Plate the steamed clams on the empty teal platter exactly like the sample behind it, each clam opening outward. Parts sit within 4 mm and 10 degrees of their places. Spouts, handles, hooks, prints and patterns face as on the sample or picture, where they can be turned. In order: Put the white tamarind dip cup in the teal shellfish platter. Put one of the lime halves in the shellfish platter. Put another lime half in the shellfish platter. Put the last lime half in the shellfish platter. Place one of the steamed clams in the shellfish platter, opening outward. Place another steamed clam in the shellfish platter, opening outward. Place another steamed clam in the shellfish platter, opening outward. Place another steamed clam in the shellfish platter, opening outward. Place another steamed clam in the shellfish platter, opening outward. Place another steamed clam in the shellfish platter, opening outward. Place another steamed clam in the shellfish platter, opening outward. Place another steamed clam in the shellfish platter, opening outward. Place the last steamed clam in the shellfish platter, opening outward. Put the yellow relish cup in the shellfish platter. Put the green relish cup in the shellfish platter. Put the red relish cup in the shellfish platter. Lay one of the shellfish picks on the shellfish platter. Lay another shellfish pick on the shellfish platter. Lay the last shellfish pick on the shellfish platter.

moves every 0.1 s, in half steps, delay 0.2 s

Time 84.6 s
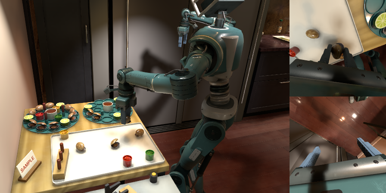C525 R575607698501600500458500409110e648566688 L486647498500600499535501594035e535578444

L464502605500484502500
L464500605502484500500
L462502602502484500500
L462502602500484502500e432480591
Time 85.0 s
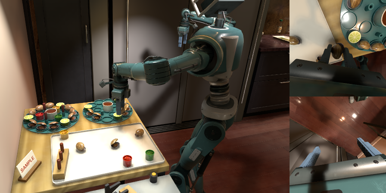C525 R575607698501600500458501409110e648566688 L478648520500600499524501597035e514572458

Re500502500 L462502602500484502500
L462500602500484502500
L464502605502484500500
L464504603502484500500
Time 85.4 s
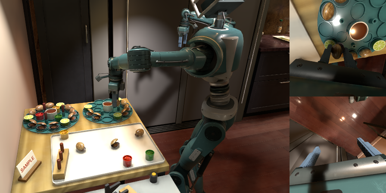C525 R575607698501600500458500409110e647567688 L469648545500600499511501599035e496568482

L462502602502484500500
L462508602500484502500
L466516597500486502500
L475526572502488502500
